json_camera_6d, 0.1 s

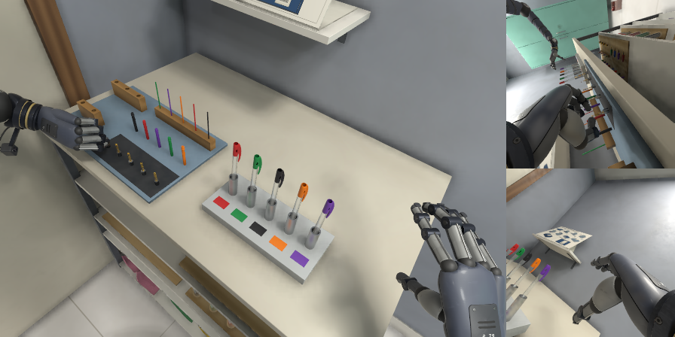R 228 112 432, -10 -37 92, 4 -93 -37, 96, tips 15 -12 123, 21 106 124, 4 106 125, -13 107 122, -28 104 102. L -354 -81 735, 64 -11 76, -67 -58 47, 5, tips 18 -33 106, 18 -62 108, 6 -43 74, -10 -40 66, -21 -39 59. Base. Camera 553, 8 -68 -72
{"right": {"position": [0.228, 0.112, 0.432], "rotation": [-0.994, -0.004, -0.108, 0.043, -0.929, -0.366], "gripper": 0.096, "thumb": [0.015, -0.012, 0.123], "index": [0.021, 0.106, 0.124], "middle": [0.004, 0.106, 0.125], "ring": [-0.013, 0.107, 0.122], "little": [-0.028, 0.104, 0.102]}, "left": {"position": [-0.354, -0.081, 0.735], "rotation": [-0.386, 0.809, 0.444, -0.666, -0.577, 0.473], "gripper": 0.005, "thumb": [0.018, -0.033, 0.106], "index": [0.018, -0.062, 0.108], "middle": [0.006, -0.043, 0.074], "ring": [-0.010, -0.040, 0.066], "little": [-0.021, -0.039, 0.059]}, "base": [0.000, 0.000, 0.000]}

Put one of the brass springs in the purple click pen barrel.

{"right": {"position": [0.228, 0.112, 0.432], "rotation": [-0.994, -0.004, -0.108, 0.043, -0.930, -0.366], "gripper": 0.096, "thumb": [0.015, -0.012, 0.123], "index": [0.021, 0.106, 0.124], "middle": [0.004, 0.106, 0.125], "ring": [-0.013, 0.107, 0.122], "little": [-0.028, 0.104, 0.102]}, "left": {"position": [-0.355, -0.077, 0.741], "rotation": [-0.386, 0.809, 0.444, -0.666, -0.577, 0.472], "gripper": 0.005, "thumb": [0.017, -0.032, 0.106], "index": [0.018, -0.062, 0.108], "middle": [0.006, -0.044, 0.074], "ring": [-0.010, -0.040, 0.066], "little": [-0.021, -0.039, 0.059]}, "base": [0.000, 0.000, 0.000]}
